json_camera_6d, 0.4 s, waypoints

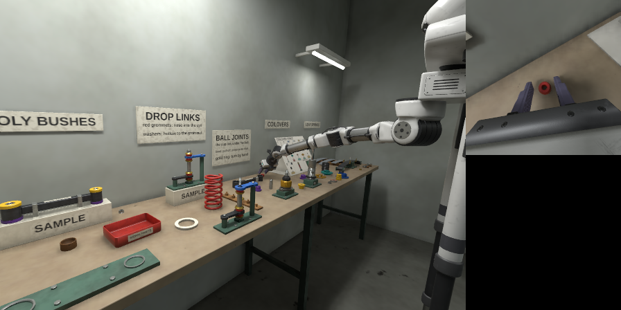R 208 119 1513, -32 61 73, 90 -5 43, 42. Base. Camera 1119, 2 -99 -15
{"arm": {"position": [0.208, 0.119, 1.513], "rotation": [-0.294, -0.792, 0.535, 0.902, -0.045, 0.429], "gripper": 0.042}, "base": [0.000, 0.000, 0.000]}

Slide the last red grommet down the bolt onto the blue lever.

{"arm": {"position": [0.207, 0.135, 1.515], "rotation": [-0.300, -0.791, 0.533, 0.898, -0.047, 0.437], "gripper": 0.042}, "base": [0.000, 0.000, 0.000]}
